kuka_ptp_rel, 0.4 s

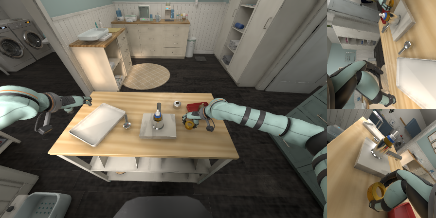R joints 60 62 -62 105 88 -52 12, 502 -152 847, 1 0 -100, 56 83 0, 41, tips 13 11 104, 18 66 105, 3 65 105. L joints 20 86 -5 124 80 -64 4, 491 360 1003, 43 38 -82, -66 75 1, 59, tips 13 -4 104, 18 -75 106, 3 -75 105. Torso joints 229. Camera 153 -1 1352, 68 -1 -73, -1 -100 0

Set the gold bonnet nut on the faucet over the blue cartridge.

R: PTP_REL {A1 10.89, A2 -1.95, A3 3.91, A4 -6.97, A5 33.61, A6 -18.53, A7 -27.94}
R: GRIP(26.6)
L: GRIP(59.5)
